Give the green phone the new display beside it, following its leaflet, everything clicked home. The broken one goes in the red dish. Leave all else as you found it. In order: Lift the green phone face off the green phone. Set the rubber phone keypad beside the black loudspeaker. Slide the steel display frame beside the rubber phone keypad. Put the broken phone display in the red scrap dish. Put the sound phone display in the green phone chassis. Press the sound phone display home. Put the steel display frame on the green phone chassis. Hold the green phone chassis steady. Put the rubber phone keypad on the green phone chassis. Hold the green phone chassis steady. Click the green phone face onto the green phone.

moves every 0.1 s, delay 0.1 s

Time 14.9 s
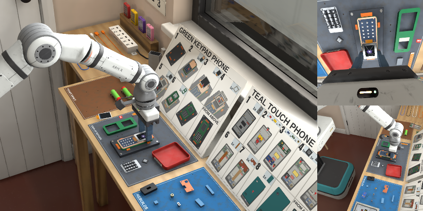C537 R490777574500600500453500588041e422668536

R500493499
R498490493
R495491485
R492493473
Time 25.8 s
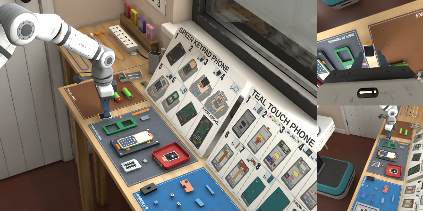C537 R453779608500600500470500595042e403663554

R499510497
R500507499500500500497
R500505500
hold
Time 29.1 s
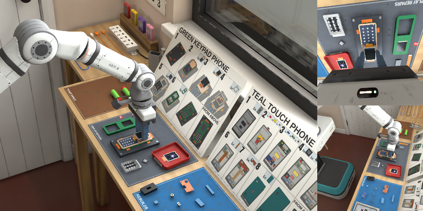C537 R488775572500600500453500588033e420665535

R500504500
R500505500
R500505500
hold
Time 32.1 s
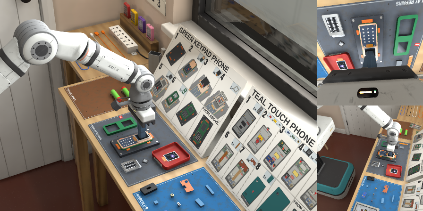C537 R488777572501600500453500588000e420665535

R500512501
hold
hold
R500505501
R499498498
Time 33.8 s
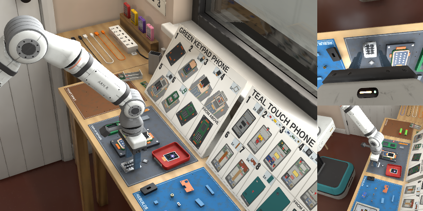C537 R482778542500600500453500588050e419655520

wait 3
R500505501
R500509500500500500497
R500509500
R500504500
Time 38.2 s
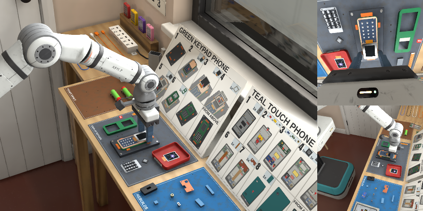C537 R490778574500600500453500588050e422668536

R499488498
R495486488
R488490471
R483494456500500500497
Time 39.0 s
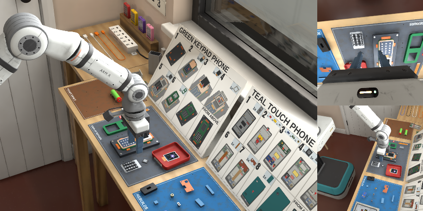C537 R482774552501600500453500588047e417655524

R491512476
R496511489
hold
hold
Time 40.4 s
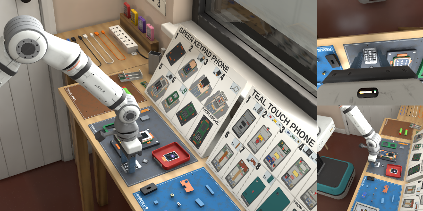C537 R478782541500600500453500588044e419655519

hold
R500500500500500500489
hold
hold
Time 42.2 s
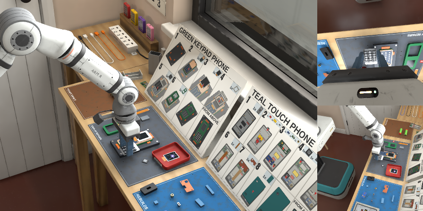C537 R476773554500600500453501588039e413652525

R496506523
R498505509
R500501503
hold
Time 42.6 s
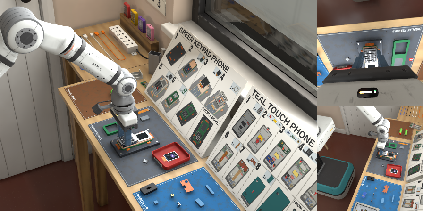C537 R474775565500600500453500588039e413654531

hold
hold
R500502500
R500505500
R500507500
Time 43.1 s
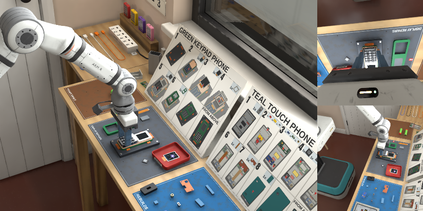C537 R474776565500600500453500588039e413655531

R500506500
hold
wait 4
R499501500500500500510
R499501500500500500509
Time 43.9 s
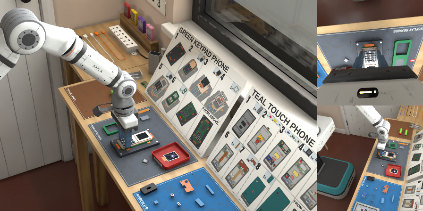C537 R474777565500600500453500588039e414656531

hold
hold
R500501500
hold
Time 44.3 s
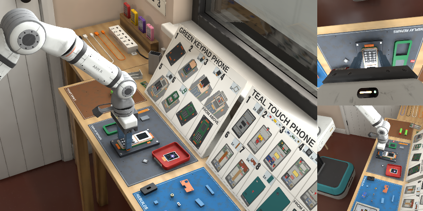C537 R474778565500600500453500588048e414656532

R500495501
R500488503
R497486515500500500510
R492491535
R489498550
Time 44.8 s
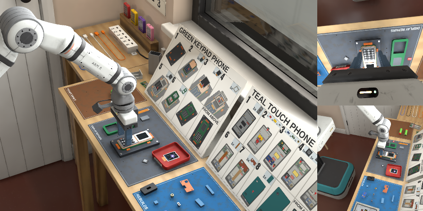C537 R473774567500600500453500588048e412654532

R489504554
R491508544
R494512529
R497511514
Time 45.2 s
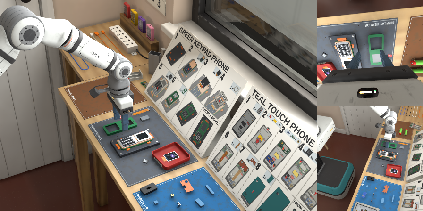C537 R468775588500600500453500588058e410659543

R499506505
hold
hold
hold
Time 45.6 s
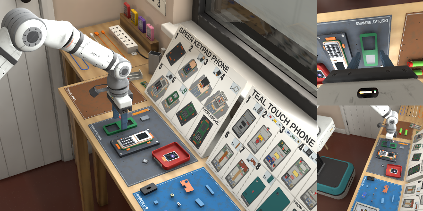C537 R468778592500600500453500588058e411662545

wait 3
R500506499
R500512499500500500497
R500512500
R500506500
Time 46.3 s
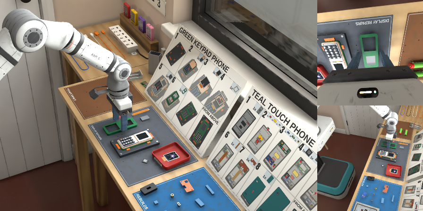C537 R468781591500600500453500588058e411663546

hold
hold
hold
R500500500500500500483
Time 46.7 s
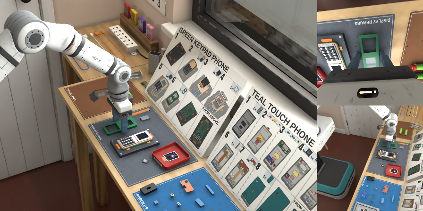C537 R468782591500600500453500588057e412664546

hold
hold
hold
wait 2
R500491499
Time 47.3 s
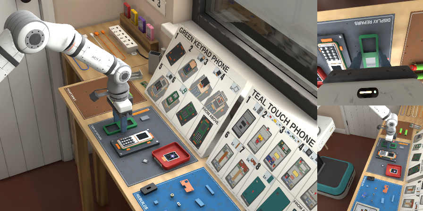C537 R468782591500600500453500588049e412664546

R502483496
R511477482
R520478467
R526485458
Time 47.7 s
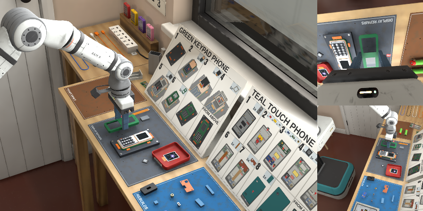C537 R471775587500600500453500588049e411661543

R527496456
R521503466
R514504478
R506502490
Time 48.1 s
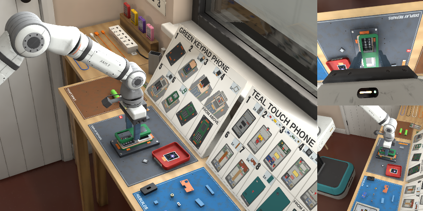C537 R481774571500600500453500588049e416659534

hold
hold
hold
hold
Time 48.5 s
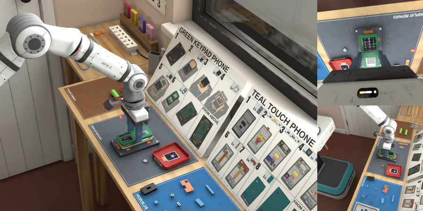C537 R482774569500600500453500588049e417659533

hold
R500505500
R500509500
R500509500
R500506500
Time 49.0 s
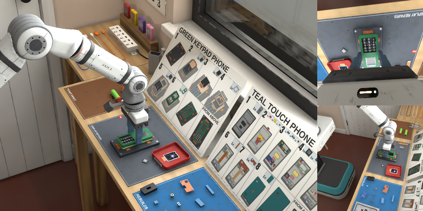C537 R482777569500600500453500588049e417660533

hold
R500501500
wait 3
R500505500
R500509500
R500512500
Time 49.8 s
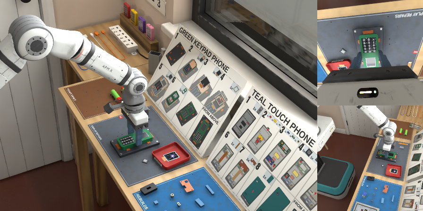C537 R482777569500600500453500588049e418661534

R500514500
hold
R500512500
R500507500
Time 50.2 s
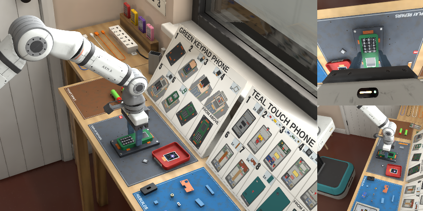C537 R482778569500600500453500588049e418662534

R500502500
R500500500
R500498500
hold
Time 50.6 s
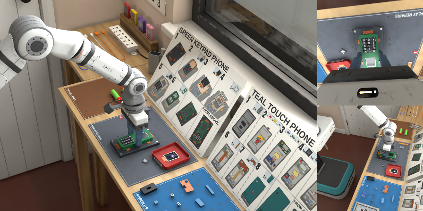C537 R482778569500600500453500588049e418661534

hold
hold
R500499500500500500510
R500500500500500500509
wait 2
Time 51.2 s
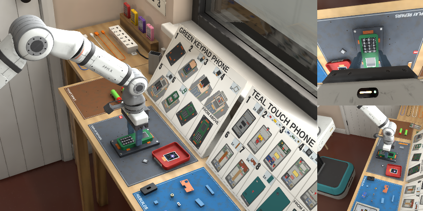C537 R482778569500600500453500588054e418661534

R499499500
R499492500
R499483499
R495470497
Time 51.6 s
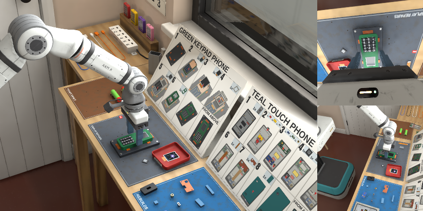C537 R482775569500600500453500588058e417661533

R489462494
R479458490
R470461485
R464465481
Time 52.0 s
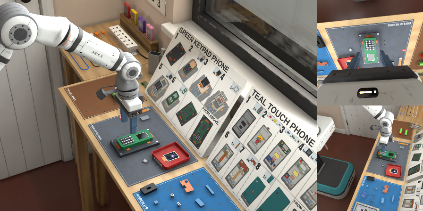C537 R476760566500600500453500588058e410651529

R461469480
R460475480
R463480481
R472486485
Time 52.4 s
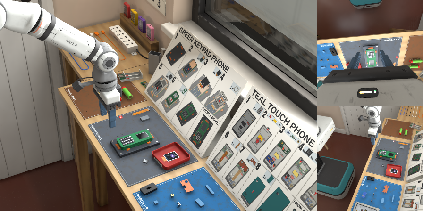C537 R460748558501600500453500588058e395636521

R482492491
R491497496
hold
hold
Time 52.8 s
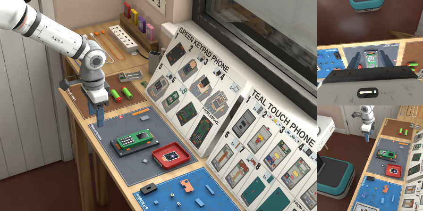C537 R453745554500600500453500588058e387631517

hold
hold
hold
hold
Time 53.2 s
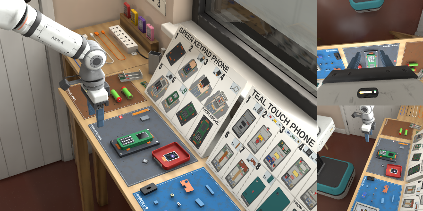C537 R453745554500600500453500588058e387631517

hold
hold
hold
hold
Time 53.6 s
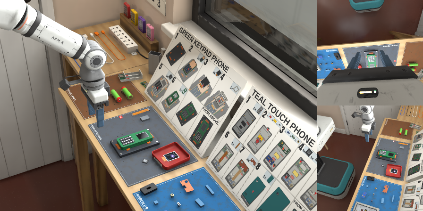C537 R453745554500600500453500588058e387631517

done
